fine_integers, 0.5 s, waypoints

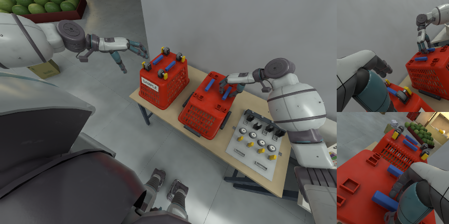R 666 -82 263, 1 1 -100, 14 99 1, 35, tips 21 30 153, 30 86 154, 6 86 155. L 481 430 417, 31 -29 -91, -68 60 -42, 119, tips 21 14 152, 30 -130 154, 6 -130 154. Base. Camera 107 31 809, 43 23 -87, 47 -88 0
66617,-8219,26295,2193,31260,181,3517,2122,3023,15289,3000,8563,15426,582,8596,15480,48114,42989,41729,-11925,26578,-5993,11900,2134,1356,15192,2989,-12962,15359,577,-13014,15447,0,0,0

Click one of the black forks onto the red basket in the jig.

66596,-8435,28839,2194,31285,235,4951,2122,2324,15289,3000,9264,15426,582,9297,15380,48121,43009,41706,-11961,26594,-5936,11900,2134,1351,15194,2989,-12957,15361,574,-13008,15449,-1,-7,0
